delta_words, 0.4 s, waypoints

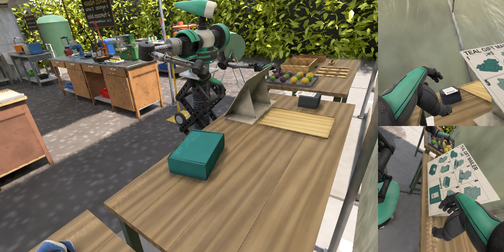R 117 463 1256, 0 100 -1, 93 0 37, 51, tips 15 14 124, 21 80 125, 4 80 125, -13 81 122, -27 83 109. L 586 460 1585, 14 54 -83, -51 76 40, 72, tips 15 -4 124, 24 -91 126, 6 -90 125, -10 -40 66, -21 -39 60. Base. Camera 618, -4 46 89, 100 9 0

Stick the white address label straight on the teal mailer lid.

R right 0 tipaway 0 open 1t500500500i500500500m500500500r500500500 L right 26 down 9 near 42 tipnear 1 cw 1 close 12t500493500i500504500m500508500r501500500l500500500 B500500500
